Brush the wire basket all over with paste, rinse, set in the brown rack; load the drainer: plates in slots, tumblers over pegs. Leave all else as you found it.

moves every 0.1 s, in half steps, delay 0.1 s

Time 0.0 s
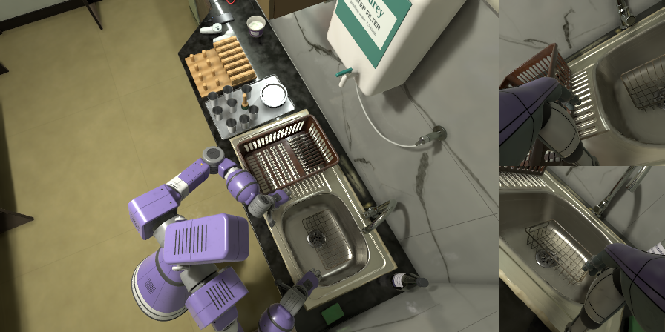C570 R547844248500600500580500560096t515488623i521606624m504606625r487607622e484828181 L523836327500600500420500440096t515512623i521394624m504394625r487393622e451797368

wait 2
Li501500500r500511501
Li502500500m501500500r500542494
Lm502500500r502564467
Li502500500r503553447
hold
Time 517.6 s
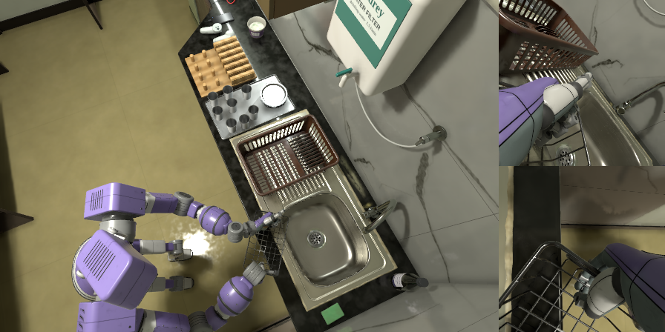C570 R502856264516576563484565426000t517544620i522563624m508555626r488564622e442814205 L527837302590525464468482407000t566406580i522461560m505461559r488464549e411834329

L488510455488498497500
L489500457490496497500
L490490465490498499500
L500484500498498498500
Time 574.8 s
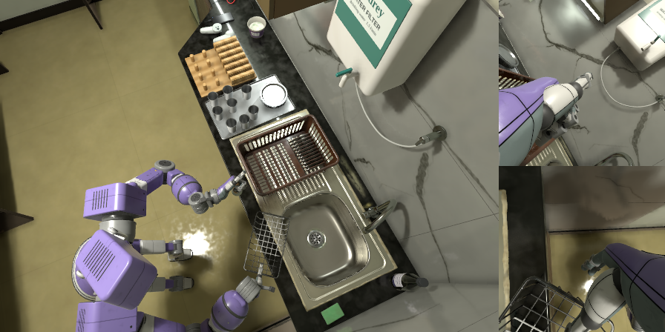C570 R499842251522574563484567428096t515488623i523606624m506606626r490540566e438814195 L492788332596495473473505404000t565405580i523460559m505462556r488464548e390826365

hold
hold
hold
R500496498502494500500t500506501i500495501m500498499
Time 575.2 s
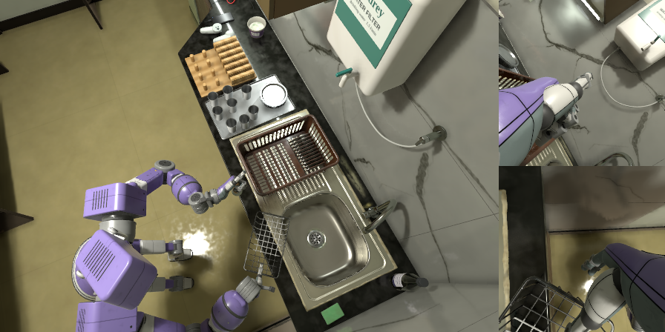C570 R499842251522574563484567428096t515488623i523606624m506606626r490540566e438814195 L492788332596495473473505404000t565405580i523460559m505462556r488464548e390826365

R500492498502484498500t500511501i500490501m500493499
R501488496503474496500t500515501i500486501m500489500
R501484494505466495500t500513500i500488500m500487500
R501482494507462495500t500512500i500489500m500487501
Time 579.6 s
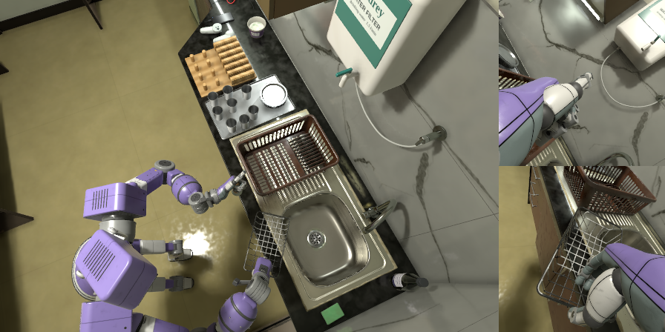C570 R498833257494598483532518593035t515522624i523572625m506573625r490540566e445801193 L492788332596495473473505404000t565405580i523460559m505462556r488464548e390826365

R499502506499482490500
hold
R500500502500498498500
hold
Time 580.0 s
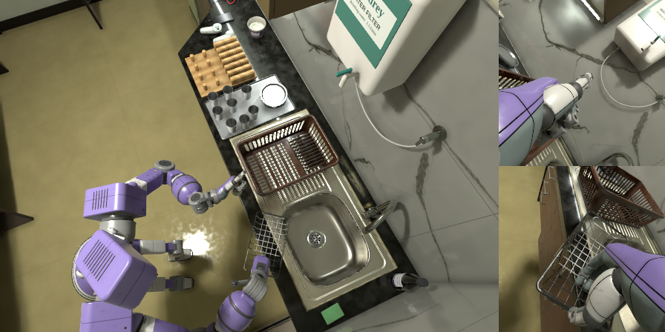C570 R498833258500598482525518595035t515522624i523572625m506573625r490540566e445801193 L492788332596495473473505404000t565405580i523460559m505462556r488464548e390826365

hold
R500512498t500503500i500497500m500497500
R501526494502500500500t500504500i500498500m500498500
R501544490t501514497i500493498m500493498r500500498
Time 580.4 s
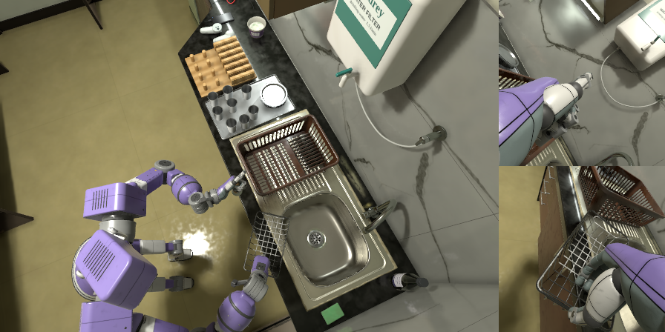C570 R498836258500598482525517595031t515524624i523570625m506571625r490540566e444802192 L492788332596495473473505404000t565405580i523460559m505462556r488464548e390826365

R503556490502500498500t500501500i500499500m500499500r500500501
R501558490t501509498i500494499m500495499r500500499
R501554490t501509498i499495499m500495499r500500497
R501536494t500496501i500501500m500500501r500500501
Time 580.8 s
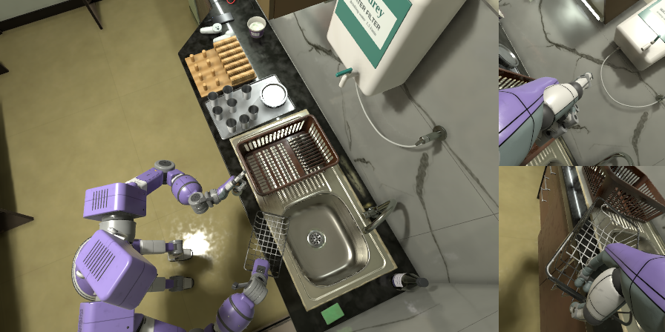C570 R498848255501599483525516595017t516533622i523564624m506566624r490540565e441808191 L492788332596495473473505404000t565405580i523460559m505462556r488464548e390826365

R500520496t499492502m500503501
R500508498
R500504498
hold
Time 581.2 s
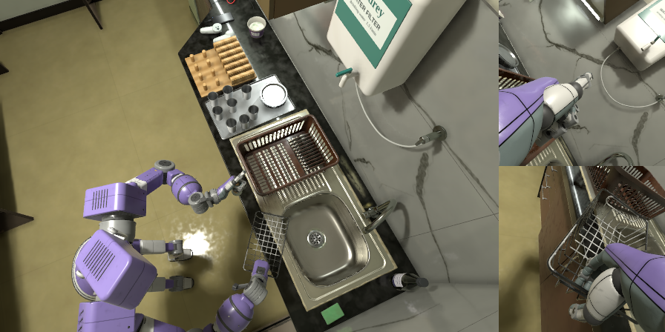C570 R498851255501599483525516595027t515526624i523568625m506568625r490540566e440809191 L492788332596495473473505404000t565405580i523460559m505462556r488464548e390826365

hold
Rt500506500i500497501m500495500
hold
Ri500496500m500495500
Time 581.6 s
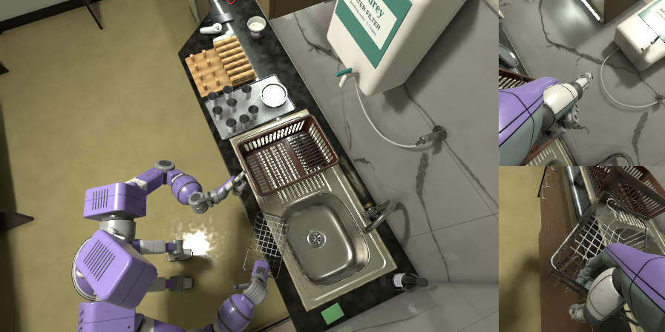C570 R498851255501599483525516595021t515529624i523566626m506565625r490540567e440809191 L492788332596495473473505404000t565405580i523460559m505462556r488464548e390826365

Rt500505500i500494500m500495500
Rt500504500i500494500m500495500
Rt500504500i500495500m500495500
Rt500504500i500494500m500495500
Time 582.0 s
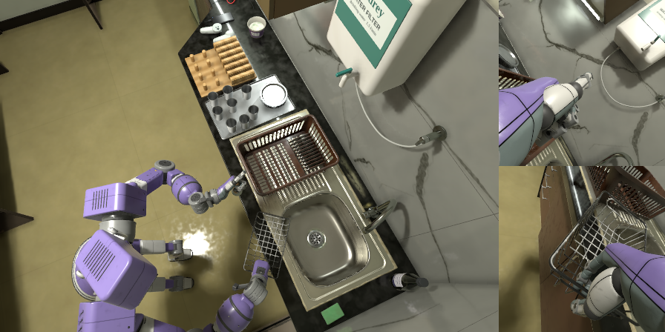C570 R498851255501599483525516595010t515534624i524560626m506559625r490540567e440809191 L492788332596495473473505404000t565405580i523460559m505462556r488464548e390826365

Rt500504500i500494500m500495500
Rt500505500i500494500m500495500
Rt500505500i500493500m500495500
Rt500505500m500499500
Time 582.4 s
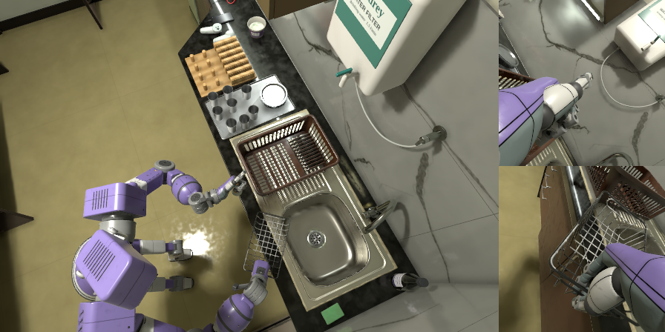C570 R498851255501599483525516595000t515539625i524553626m506554626r490540567e440809191 L492788332596495473473505404000t565405580i523460559m505462556r488464548e390826365

Rt500504499i500497499m500497499r500500499
Rt501516493i498493496m499491495r500500497
Rt502524489i497490495m499487493
Rt502521490i497490495r500500497
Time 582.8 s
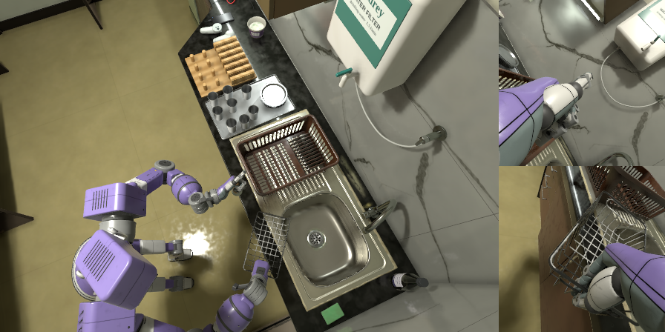C570 R498851255501599483525516596000t515542624i523550624m506553625r490541564e440809191 L492788332596495473473505404000t565405580i523460559m505462556r488464548e390826365

Rt503523489i497490495m499487493r500500497
Rt504525487i497489494m498486492
Rt504528486i497487494m498484491r500500497
Rr500500497
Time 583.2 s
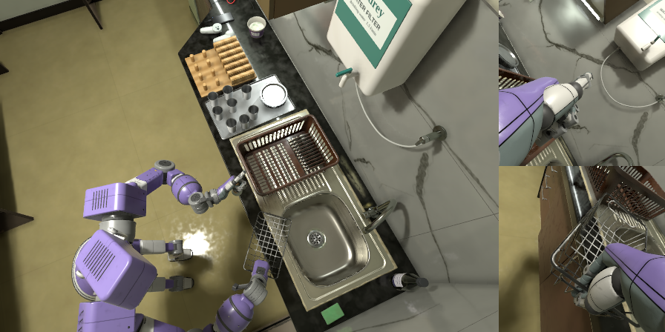C570 R498851255501599484525516596000t515543623i524548624m509553625r490541561e440809191 L492788332596495473473505404000t565405580i523460559m505462556r488464548e390826365

Rt505528485
Rt503529485m497484491r500501497
hold
Rt503527486i494491495m498485491r500501498
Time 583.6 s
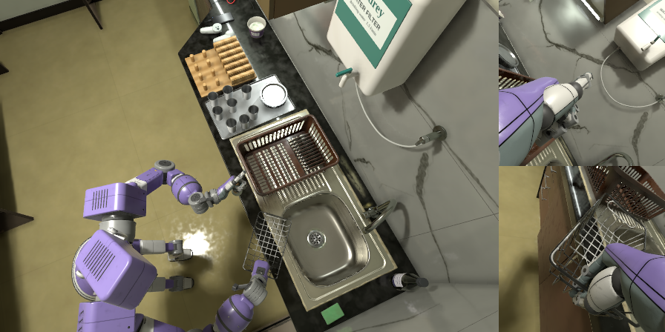C570 R498850255501599484525515596000t517543623i526547624m507553625r490542558e440809191 L492788332596495473473505404000t565405580i523460559m505462556r488464548e390826365

Rt501520491i495494497m498489494r500501498
Rt502521490i496493496m498488493
Rt504524488i498489494m499486492r500501499
Rt505527486i497487494m500484491
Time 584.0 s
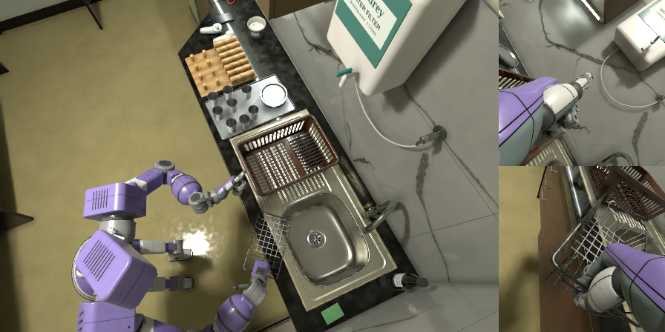C570 R498851255501599484525515596000t514543623i523548624m504553625r490543556e440809191 L492788332596495473473505404000t565405580i523460559m505462556r488464548e390826365

R500496502t505528485
R500484504500500500500m501493497
R500470504502500500500i495483492m501498500
R499452506508500499500i495482491
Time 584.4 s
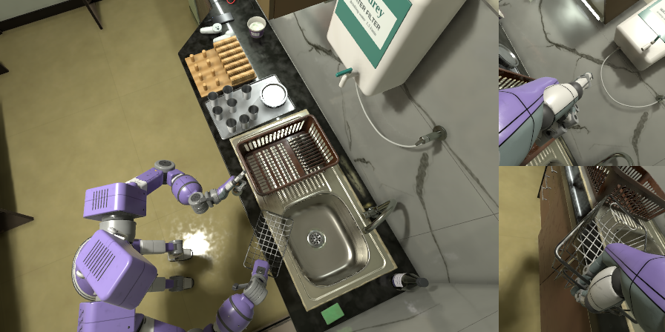C570 R498848255501599484525516596000t518548621i524552626m506543621r490543556e441808191 L492788332596495473473505404000t565405580i523460559m505462556r488464548e390826365

R499442510512500497500t502525486i494480490m499497498 L500500500
R499438512518500496500
R502438516524498495500t501525486m499497498
R502442518529498492500i494482492m500496497
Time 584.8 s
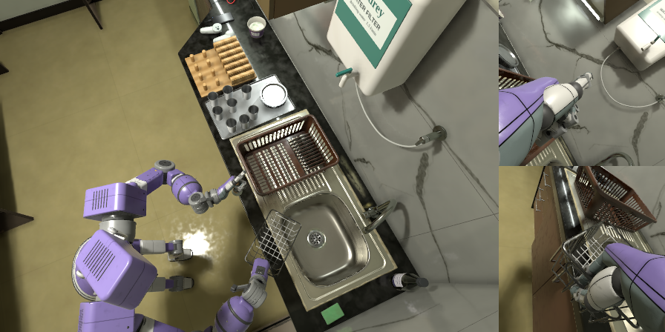C570 R499835258504600495525504597000t518549621i526552626m505542620r490544555e441806189 L492788332596495473473505404000t565405580i523460559m505462556r488464548e390826365

R502444514531500492500m500495497e489500479
R500446502529506492500
R501446488525512493500m500496497
R500448468518520496500i494481491
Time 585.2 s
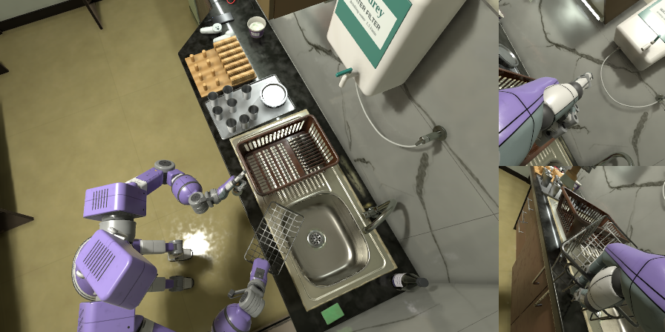C570 R499823260510598515528483594000t518549621i525553626m505542620r490544555e438806184 L492788332596495473473505404000t565405580i523460559m505462556r488464548e390826365

R502448451512526499500
R505456439506530499500
R506466435504530500500
R509470428502530500500
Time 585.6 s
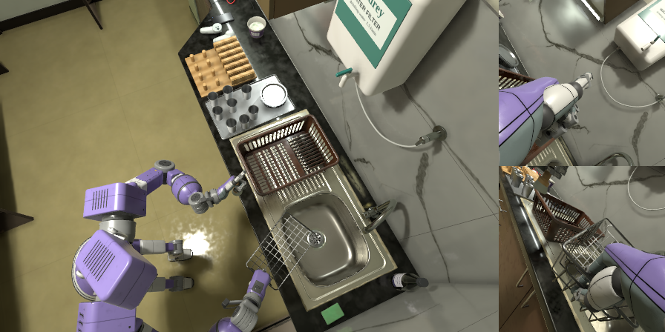C570 R500814248514597518547478585000t518549621i524554626m505542620r490544555e433803174 L492788332596495473473505404000t565405580i523460559m505462556r488464548e390826365

R515474428500530502500
R520474431502530502500
R523474439502528502500
R517480458502520502500
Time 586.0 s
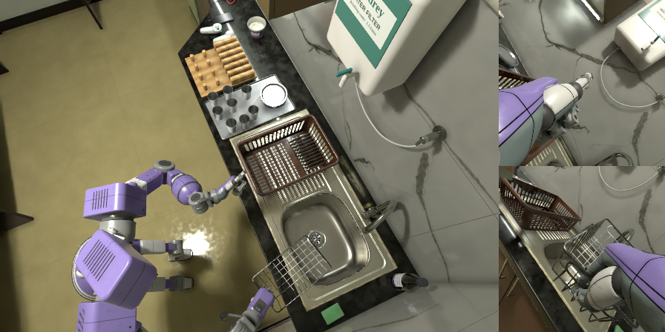C570 R504808233515598515565479573000t518549621i524554626m505542620r490544555e429800168 L492788332596495473473505404000t565405580i523460559m505462556r488464548e390826365

R511486474502514500500
R505494489
hold
R500498500
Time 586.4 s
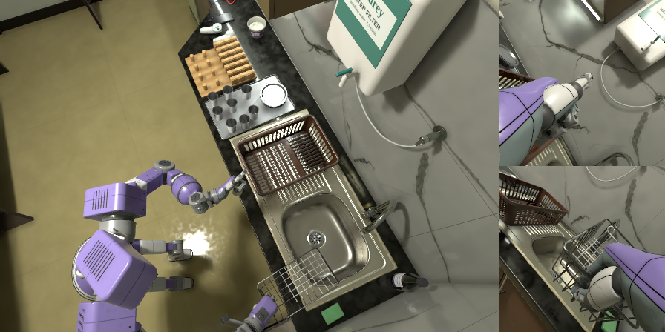C570 R505807229516598515570479569000t519549621i524554626m505542620r490543555e429799166 L492788332596495473473505404000t565405580i523460559m505462556r488464548e390826365

hold
L503504496
L512516482
L522530467500498500500
